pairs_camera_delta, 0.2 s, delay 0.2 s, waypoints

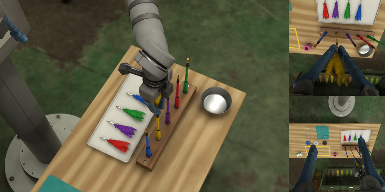R -324 -84 923, 5 49 87, 33 -83 45, 124. L 38 33 1158, 5 49 87, 55 -74 38, 5. Camera 1292, -5 -49 -87

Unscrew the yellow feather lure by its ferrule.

R: position x=+0 y=+0 z=+0 | L: position x=+1 y=+0 z=+0 rotation rx=-1.1 ry=-11.5 rz=-20.5 grip=-5
